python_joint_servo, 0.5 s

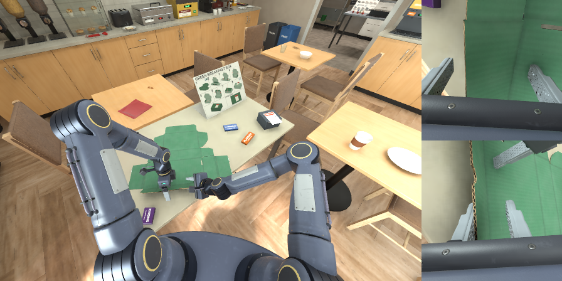R joints 6 83 38 111 16 -31 37, 395 172 44, 30 72 -62, 76 21 61, 37. L joints 18 44 3 112 -36 37 -57, 361 267 27, -21 -6 -97, 94 27 -22, 101. Torso joints 568. Base. Camera 49 12 780, 66 10 -75, 15 -99 0
right.servo_j([0.098, 1.449, 0.662, 1.943, 0.271, -0.540, 0.642])
right.gripper.move(0.037)
left.servo_j([0.320, 0.772, 0.047, 1.950, -0.621, 0.653, -0.999])
left.gripper.move(0.101)
torso.move(0.568)
base.move(0.000, 0.000, 0.000)

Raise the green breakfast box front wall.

right.servo_j([0.111, 1.473, 0.660, 1.958, 0.244, -0.570, 0.645])
right.gripper.move(0.000)
left.servo_j([0.336, 0.807, 0.056, 1.921, -0.606, 0.687, -1.024])
left.gripper.move(0.102)
